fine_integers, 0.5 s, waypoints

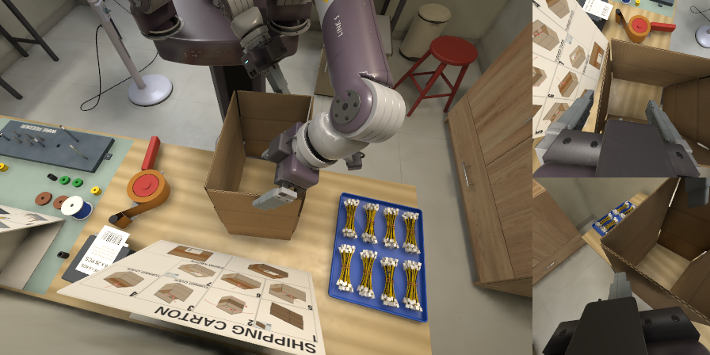R 353 155 252, 57 47 -67, 64 -77 1, 0. L 600 101 279, -10 -52 -85, -98 19 0, 94. Base. Camera 818 96 680, -48 1 -88, 4 100 -1
35275,15517,25244,-24945,-9010,-11070,0,60013,10149,27938,17009,-20655,4883,9388,0,0,0

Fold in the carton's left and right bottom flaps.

36970,15270,25123,-24833,-8967,-11176,0,58443,10538,27944,16800,-20731,4906,9388,15,20,2
